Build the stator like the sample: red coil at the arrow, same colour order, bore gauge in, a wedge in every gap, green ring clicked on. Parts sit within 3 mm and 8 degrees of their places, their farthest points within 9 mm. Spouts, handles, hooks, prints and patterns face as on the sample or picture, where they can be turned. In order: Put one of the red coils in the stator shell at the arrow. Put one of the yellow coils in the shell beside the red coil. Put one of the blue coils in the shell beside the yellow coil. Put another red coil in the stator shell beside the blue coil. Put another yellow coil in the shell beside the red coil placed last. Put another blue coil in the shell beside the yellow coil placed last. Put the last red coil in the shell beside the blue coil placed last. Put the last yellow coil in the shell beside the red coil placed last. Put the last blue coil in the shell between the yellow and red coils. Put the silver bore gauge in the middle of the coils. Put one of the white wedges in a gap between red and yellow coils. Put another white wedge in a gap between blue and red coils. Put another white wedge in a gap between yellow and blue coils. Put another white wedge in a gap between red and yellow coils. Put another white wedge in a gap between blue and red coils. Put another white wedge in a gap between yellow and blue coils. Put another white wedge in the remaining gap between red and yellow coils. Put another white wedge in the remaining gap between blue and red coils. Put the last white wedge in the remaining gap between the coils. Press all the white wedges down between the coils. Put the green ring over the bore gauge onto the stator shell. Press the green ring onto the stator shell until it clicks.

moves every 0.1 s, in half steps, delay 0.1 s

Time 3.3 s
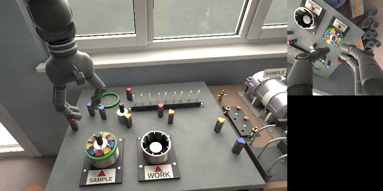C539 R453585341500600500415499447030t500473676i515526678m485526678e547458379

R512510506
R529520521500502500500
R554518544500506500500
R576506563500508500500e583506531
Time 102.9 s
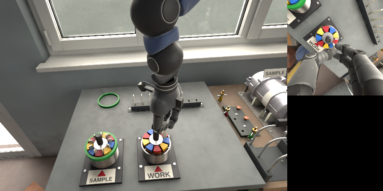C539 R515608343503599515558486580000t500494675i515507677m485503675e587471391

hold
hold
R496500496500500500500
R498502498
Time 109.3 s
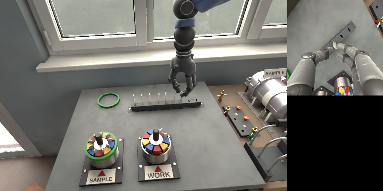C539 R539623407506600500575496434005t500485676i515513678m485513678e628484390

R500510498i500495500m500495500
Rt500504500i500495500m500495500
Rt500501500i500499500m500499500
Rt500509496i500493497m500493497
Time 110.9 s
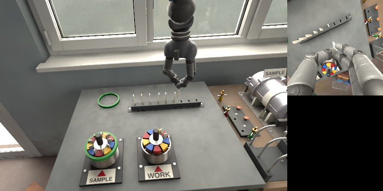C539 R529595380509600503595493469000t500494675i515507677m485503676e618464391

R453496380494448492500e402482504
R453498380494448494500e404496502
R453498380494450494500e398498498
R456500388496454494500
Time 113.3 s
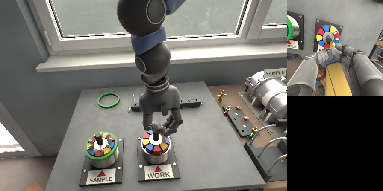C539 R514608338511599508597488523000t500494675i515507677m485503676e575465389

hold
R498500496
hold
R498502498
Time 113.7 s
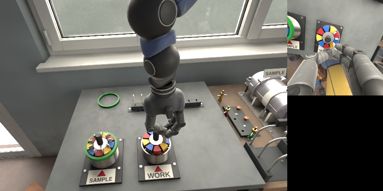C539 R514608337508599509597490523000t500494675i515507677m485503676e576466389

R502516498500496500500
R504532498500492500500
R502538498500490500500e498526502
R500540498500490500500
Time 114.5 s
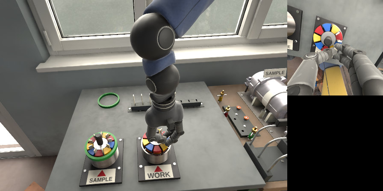C539 R514621337507599509595491531000t500494675i515507677m485503676e575475390

R500516496
R498510498
hold
hold
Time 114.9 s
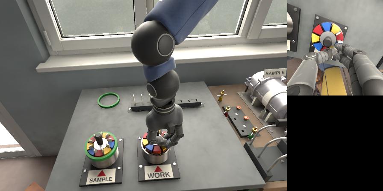C539 R514623337507599509594491531000t500494674i515507677m485503676e574477390

R500500498500496500500t500512494i500485493m500490495
R500498496500492498500t500504498i500495498m500497498
R500498496500490498500t500499500i500501500m500501500
R498496496500490500500t500498500i500502500m500502500
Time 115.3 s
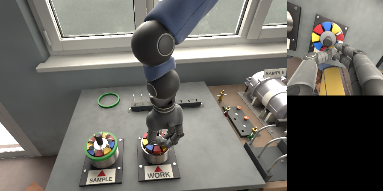C539 R514623337507599510593490536000t500493675i515508678m485504676e574476390

R500486496500492500500t500497500i500503500m500503500
R500470498t500496500i500503500m500504500
R498442498t500493501i500507500m500510501e512456500
R500424500500502500500t500493501m500510501e520442499
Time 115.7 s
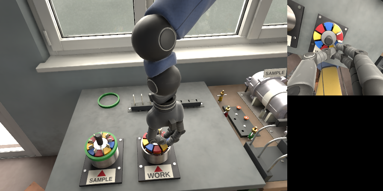C539 R514616337506599510592490539000t500488675i515513678m485508676e575471390

R505428514500510500500t500494501m500508501e534448501
R509444534500518500500m500505501e550458504
R516470561498530502500t500498501
R521488589498540504500
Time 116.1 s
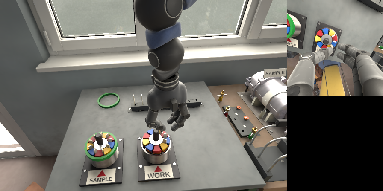C539 R517605345507599509596491526012t500482676i515517678m485517677e586462390

R528496607498548504500
R530496613500554504500
R528498615500554504500e586504501
R528498615500554504500
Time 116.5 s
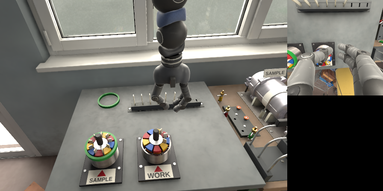C539 R523605370506600505599495488013t500481677i515517678m485517678e606463391

R528496617500554502500
R530496613502554502500
R528500607502550502500
R526506597500546502500e532518499
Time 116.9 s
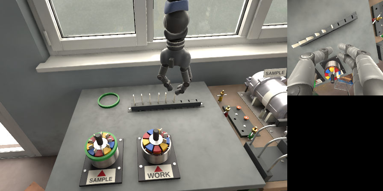C539 R529605396506600501586496450013t500481677i515517678m485517678e619465391

R519524571500534502500e510520500
R512542546502522500500e498528502
R503542520
R498528504
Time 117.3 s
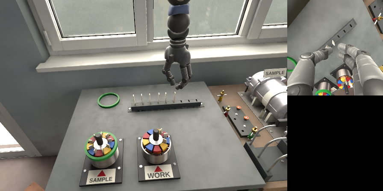C539 R532613407505600500576496435013t500481677i515517678m485517678e620470391

R500516496502500500500
hold
hold
hold
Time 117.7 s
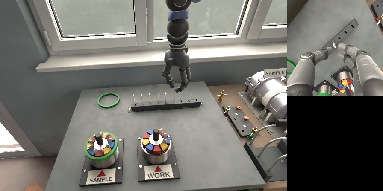C539 R532615407505600500576496435013t500481677i515517678m485517678e619471391

hold
R496506496
R494516494
R496522492
R496524494t500504500i500496500m500497501
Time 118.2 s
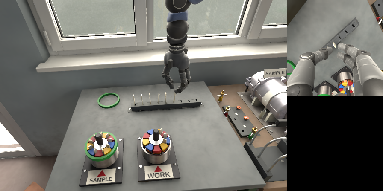C539 R531618407505600500576496435013t500481677i515517678m485517678e618473392

R498524496t500505500m500496501
R498522496t500505500i500496500m500496500e504534502
R500520496t500505500i500495500m500494500e510540502
R502516496t500505500m500494500
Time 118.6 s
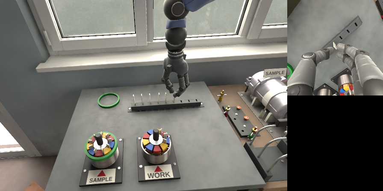C539 R531623406505600500576496435005t500486677i515513678m485513678e618480392

R500506498t500505500i500495500
Rt500501500i500498500m500499500
Rt500509496i500493497m500493497
Rt500517491i500487494m500487494
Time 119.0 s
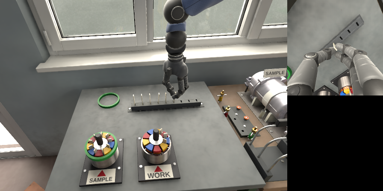C539 R531625407505600500576496435000t500490677i515510678m485509678e618481392

R500494498t500522487i500482491m500482491
R500482498t500519489
R498464496t500518490i500482491
R496434490i500482492
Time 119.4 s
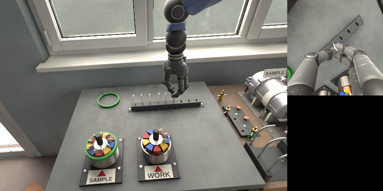C539 R531623407505600500576496435000t500495674i515508677m485504676e619479392

R493406482
R484390459500496498500
R477390429498490496500
R464398399496486496500
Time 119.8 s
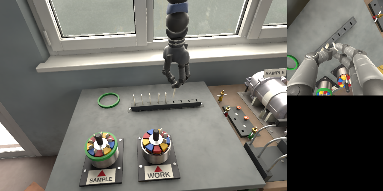C539 R529603400505600501577496436000t500495674i515508677m485504676e621468391

R458412381494484494500e454442498
R455438372494484494500e430432497
R453466372494484494500e418450497
R455486370494484494500e414480499
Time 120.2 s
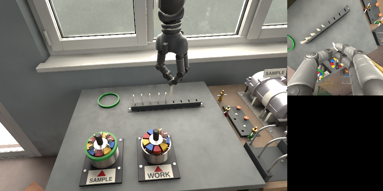C539 R521587375508600499584493446000t500495674i515508677m485504676e608455390

R457496372494482494500e410500499
R457498374492482494500e412508499
R459502379492484496500e414508495
R466512401494488496500e422518495
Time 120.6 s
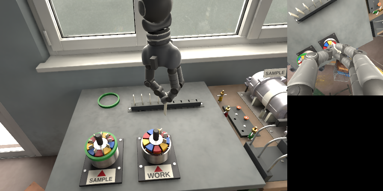C539 R512586349512599497590487457000t500495674i515508677m485504676e588454389

R475526427496492498500e440526496
R486552458
R495572482498498500500t500517491i500482491
R500564494
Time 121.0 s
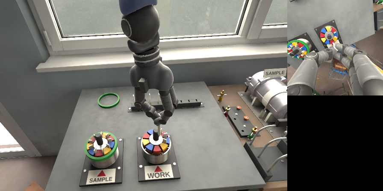C539 R507595336514599495592485462000t500495674i515508677m485504676e578463389

R498542498
R498518498
hold
R500498496
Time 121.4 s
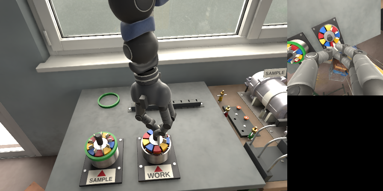C539 R507603336514599495592485463000t500495675i515508677m485504676e576467389

hold
R500498498
hold
R500498498502502498500
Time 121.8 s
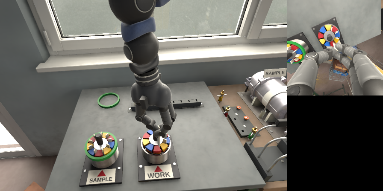C539 R507603335514599495592485463000t500495675i515508677m485504676e577467390

R500502498504508494500
R500504498504510492500
R500504498
R500506498502502498500i500481490
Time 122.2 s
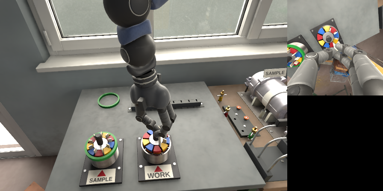C539 R507604336518598496589482458000t500495675i515508677m485504676e573468389

R502510496
R504514492506500504500
R505516486514500505500
R503512486514500505500
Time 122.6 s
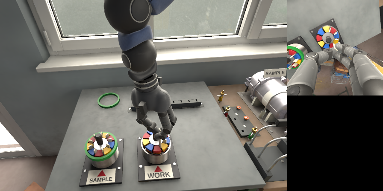C539 R508608335516599501589486457000t500495675i515508677m485504676e571470389

hold
R500500496
hold
hold
R500516496500496500500e500508502
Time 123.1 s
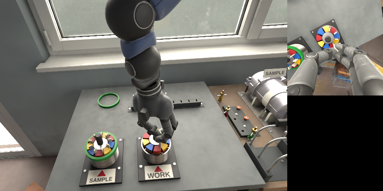C539 R508608334514599504589489456000t500495675i515508677m485504676e570470388

R502532494502492500500
R502538496502490500500
R500540498500490502500
R500538498500492502500
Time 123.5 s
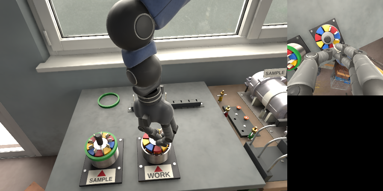C539 R508615334514599505592489462000t500495675i515508677m485504676e568475388

R500536498
R500530498500498500500
R502524498
R500516498t500516492i500481490
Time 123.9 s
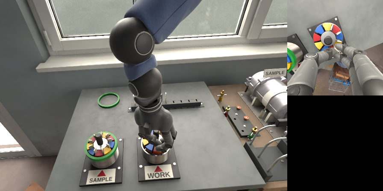C539 R508622334513599506593489464000t500495675i515508677m485504676e567480388

R500510498
hold
hold
R500500498500496500500t500508496i500490495m500493497
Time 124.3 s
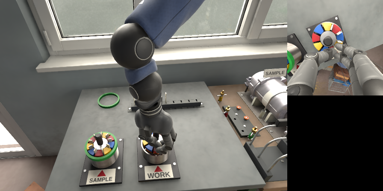C539 R508623334513599506593490465000t500495674i515508677m485504676e567481388

R500496498500492500500t500501500i500499500m500499500
R500496498498490498500t500499500i500501500m500501500
R500494498498490498500t500498500i500502500m500503500
R500484498500494500500t500496499i500503499m500504499e502486500
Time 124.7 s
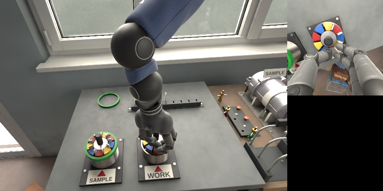C539 R509623334513599506595489469000t500493675i515510678m485505677e566480388

R498468496t500492500i500507499m500509500e506470502
R498442496t500489501i500509500m500509501
R500424500t500492502i500505501m500508502
R503428516500502500500
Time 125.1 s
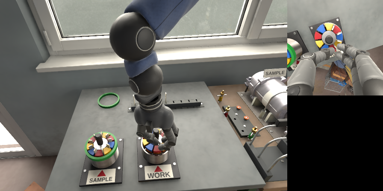C539 R508614334513599506595489472009t500484675i515517677m485513677e568471388

R505446538500506500500m500503501
R513472568498512502500
R517490593498516504500
R520498609500520504500e586494511
